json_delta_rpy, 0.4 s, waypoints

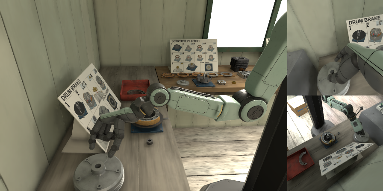R 728 -58 132, 48 48 -74, 71 -70 0, 37, tips 19 18 149, 20 95 150, 8 52 90, -13 49 80. Camera 729 441 575, -25 -85 -45, -96 29 0

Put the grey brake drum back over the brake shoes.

{"arm": {"position": {"x": 17.3, "y": 8.4, "z": -45.0}, "rotation": {"roll": -0.8, "pitch": 1.2, "yaw": 1.2}, "grip": 0.34, "thumb": {"thumb_x": 0.1, "thumb_y": -1.8, "thumb_z": 0.0}, "index": {"index_x": 0.1, "index_y": 1.1, "index_z": 0.0}, "middle": {"middle_x": 0.0, "middle_y": -0.1, "middle_z": 0.0}, "ring": {"ring_x": 0.0, "ring_y": -0.5, "ring_z": 0.3}}}
